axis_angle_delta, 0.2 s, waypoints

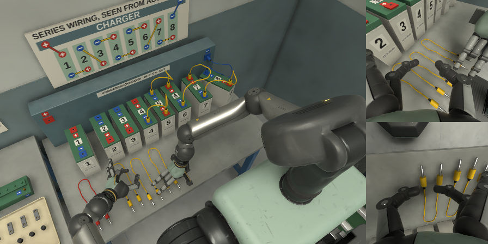R 420 73 782, 0 19 -98, -5 98 19, 24, tips 0 -22 129, 23 102 129, 0 20 130, -23 101 130. L 500 240 872, 49 -70 -52, -84 -54 -7, 33, tips 0 26 144, 23 -102 129, 0 -25 146, -23 -103 129. Base. Camera 10 307 1918, 48 -31 -82, -51 -86 2

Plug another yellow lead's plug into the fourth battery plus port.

right position: 0.0 -0.2 -0.9; rotation: 0.66 -0.74 -0.09 0.3; gripper: 2.5; thumb: 0.0 0.0 0.0; index: 0.0 0.0 0.0; middle: 0.0 0.1 0.1; ring: 0.0 0.2 -0.2
left position: 0.0 -0.1 0.0; rotation: 1.00 0.04 -0.08 0.1; gripper: 3.4; thumb: 0.0 0.1 0.0; index: 0.0 0.0 0.0; middle: 0.0 0.0 0.0; ring: 0.0 0.0 0.0
base: 0.0 0.0 0.0
